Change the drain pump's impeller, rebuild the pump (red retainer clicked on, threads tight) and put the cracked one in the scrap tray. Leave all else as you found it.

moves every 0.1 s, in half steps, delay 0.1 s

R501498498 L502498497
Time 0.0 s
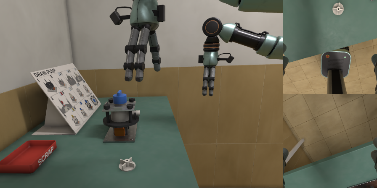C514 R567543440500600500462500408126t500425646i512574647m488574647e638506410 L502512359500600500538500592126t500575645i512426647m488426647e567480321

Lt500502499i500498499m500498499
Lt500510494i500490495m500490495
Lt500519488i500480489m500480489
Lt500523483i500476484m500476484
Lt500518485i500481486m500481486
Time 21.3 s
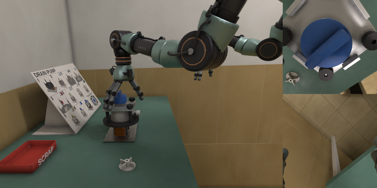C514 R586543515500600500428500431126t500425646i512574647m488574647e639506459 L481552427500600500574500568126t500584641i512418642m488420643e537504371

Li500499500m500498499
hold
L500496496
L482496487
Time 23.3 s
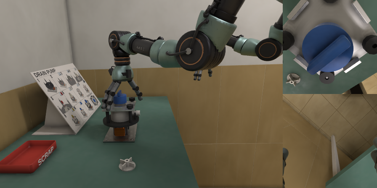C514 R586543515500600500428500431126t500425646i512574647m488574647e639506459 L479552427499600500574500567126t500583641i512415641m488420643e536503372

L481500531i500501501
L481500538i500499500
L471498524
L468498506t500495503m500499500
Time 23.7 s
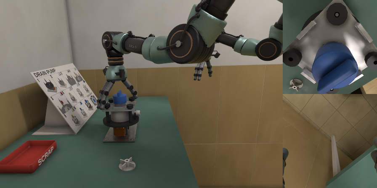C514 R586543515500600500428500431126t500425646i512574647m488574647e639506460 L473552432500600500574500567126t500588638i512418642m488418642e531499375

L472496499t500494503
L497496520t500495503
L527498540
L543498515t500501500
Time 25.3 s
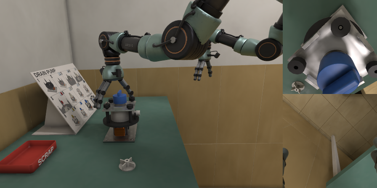C514 R585543515500600500428500431126t500425646i512574647m488574647e639506460 L470552433500600500573500568126t500585640i512418642m488417642e528497377

L527498540
L542496512t500501500
L547496470
L552500450t500502499m500503501
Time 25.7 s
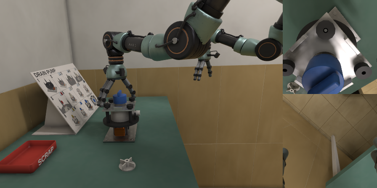C514 R585543515500600500428500431126t500425646i512574647m488574647e639506459 L474552436499600500574501568126t500582641i512417641m488412639e530497380

L549500451m500507503
L530500460i500505503
L502498473i500506503m500501500
L494490487i500502501m500499500
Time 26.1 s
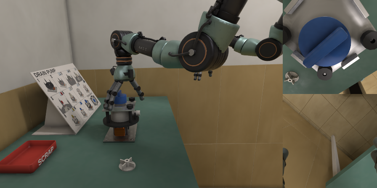C514 R586543515500600500428500431126t500425646i512574647m488574647e639506459 L482552427499600500573500568126t500583641i512416641m488419642e538504371

L496484495
L499476497
L501472498
L504480498
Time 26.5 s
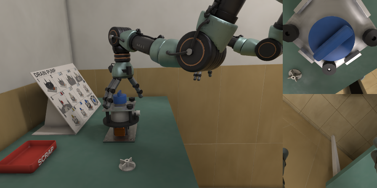C514 R585543515500600500428500431126t500425646i512574647m488574647e639506460 L481548426500600500573500568126t500583641i512418642m488417642e536504370

hold
L501498498
hold
hold
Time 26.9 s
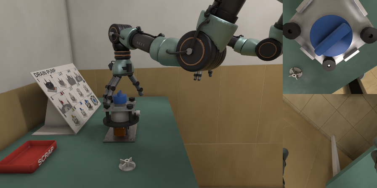C514 R585543515500600500428500431126t500425646i512574647m488574647e639506459 L481547426500600500573500568126t500583641i512418642m488417642e536504370

hold
L494498499500534500500
L484498499500570500500
L478498501502580501500
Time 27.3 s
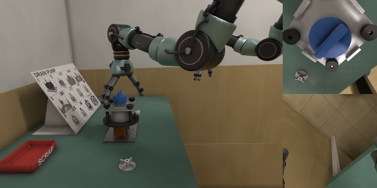C514 R585543515500600500428500431126t500425646i512574647m488574647e639506459 L480547426500600500584500554126t500583641i512418642m488417642e535503370

L479498499500582500500
L480498497500580500500
L479498499500582500500
L481498500500582500500
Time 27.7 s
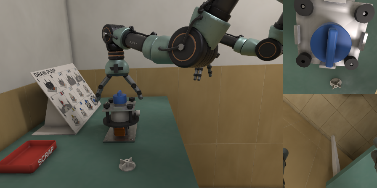C514 R585543515500600500428500431126t500425646i512574647m488574647e639506459 L475547426500600500600500494126t500583641i512418642m488417642e531501371

L481496500502582501500
L479498499502580501500
L480498497500576500500
L489498498500546500500
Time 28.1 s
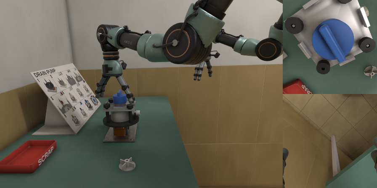C514 R585543515500600500428500431126t500425646i512574647m488574647e639506459 L470547426500600500578500437126t500583641i512418642m488417642e528499371

L498498499500516500500
L503498499500502500500
hold
hold
hold
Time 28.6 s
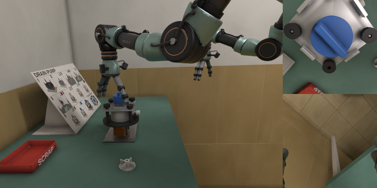C514 R585543515500600500428500431126t500425646i512574647m488574647e639506459 L469547427500600500568500427126t500583641i512418642m488417642e527499372

L503510499
L504524498
L507526500
L506522506
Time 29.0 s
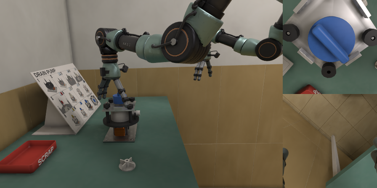C514 R585543515500600500428500431126t500425646i512574647m488574647e639506459 L470551427500600500568500427126t500583641i512418642m488417642e527499372

L495512523
L491502534
L512498526
L538500511
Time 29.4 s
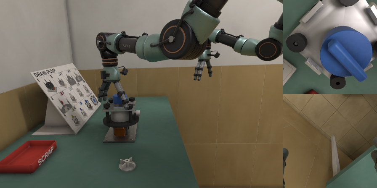C514 R585543515500600500428500431126t500425646i512574647m488574647e639506459 L469553432500600500568500427126t500584641i512418642m488417642e526497376

L542498519
L531496533
L511496540t500494503
L501496533t500492504
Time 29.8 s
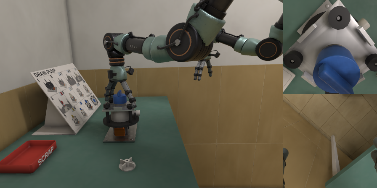C514 R586543514500600500428500431126t500425646i512574647m488574647e639506459 L475553435501600500568499426126t500590637i512418642m488417642e531498379

L526498500t500490505
L554500463t500491505
L529500445t500498501
L483496447t500502499
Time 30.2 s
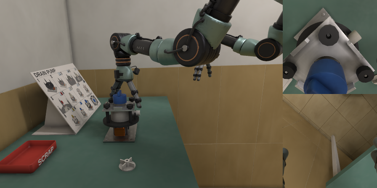C514 R585543515500600500428500431126t500425646i512574647m488574647e639506460 L482554435500600501568500427126t500580642i512418642m488414640e536501378

L455498444m500508504
L453502450m500513507
L446502488m500514507
L454502533t500501500i500511507m500505503
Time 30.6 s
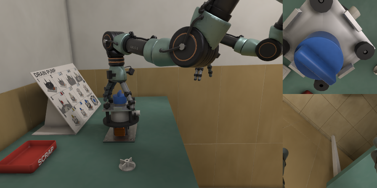C514 R586543515500600500428500431126t500425646i512574647m488574647e639506459 L473553427500600500567501426126t500583641i512409637m488417641e532502371

L491496537m500499500
L531496522i500502501
L540498520m500498499
L531496533502498501500i500499499
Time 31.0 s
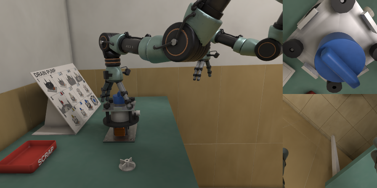C514 R585543515500600500428500431126t500425646i512574647m488574647e638506459 L472554432501600499568499426126t500587639i512419643m488418642e529498376

L509494539t500494503
L497496531t500492504
L524498499t500491505
L554500463t500491505
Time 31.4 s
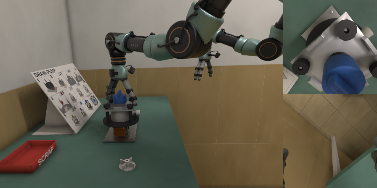C514 R586543515500600500428500431126t500425646i512574647m488574647e639506459 L476553439500600500568500427126t500586639i512418642m488418642e531497381

L528500447t500497502
L482498449t500501499
L457500445t500503499m500507504
L453502450t500503499m500513507
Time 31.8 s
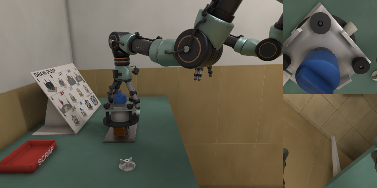C514 R586543515500600500428500431126t500425646i512574647m488574647e639506459 L479553430500600501567501426126t500581642i512417641m488407636e535502374

L446500488i500505502m500514507
L452498532i500512507m500506503
L491496537m500499500
L532498520i500502501
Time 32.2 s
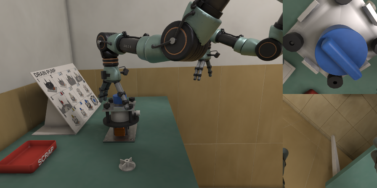C514 R585543514500600500428500431126t500425646i512574647m488574647e639506459 L469553431500600500568500427126t500584641i512417642m488420643e527498375

L540498520i500499500m500498499
L529496532i500499499
L509496539t500495502
L499496532t500493503
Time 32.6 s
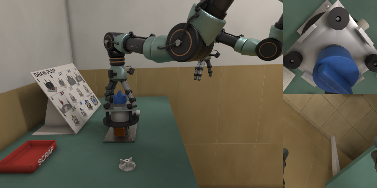C514 R586543514500600500428500431126t500425646i512574647m488574647e638506459 L476553435500600500568499426126t500589638i512418642m488418642e531498378

L525498501t500491504
L554500463t500492504
L528500447t500498501
L482498449t500502500
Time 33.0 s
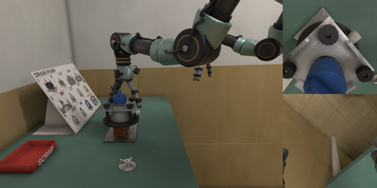C514 R585543515500600500428500431126t500425646i512574647m488574647e638506460 L482553434500600500568500427126t500581641i512418641m488414640e536501378

L455498444m500507504
L454502446t500502499m500513507
L454502467m500514508
L464500497i500512507m500506503
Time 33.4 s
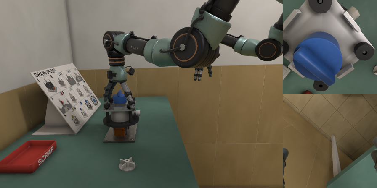C514 R586543516500600500428500431126t500425646i512574647m488574647e639506459 L474553426499600500567501426126t500583641i512408636m488417641e532502371

L480498509i500511506m500501500
Li500503502m500498499
Lm500497499
Li500498499m500498499
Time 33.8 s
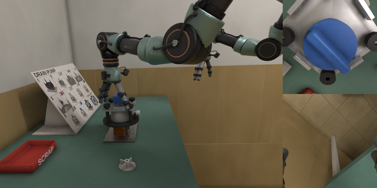C514 R585543515500600500428500431126t500425646i512574647m488574647e638506459 L470553427500600500568500427126t500584640i512419642m488419642e528499372

hold
hold
L491498518
L490498536
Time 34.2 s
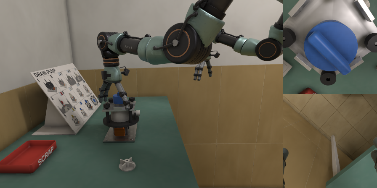C514 R585543515500600500428500431126t500425646i512574647m488574647e639506459 L470553427500600500568500427126t500584640i512418642m488418642e528499372

L513498529
L538498511
L542498519
L531496533t500497502
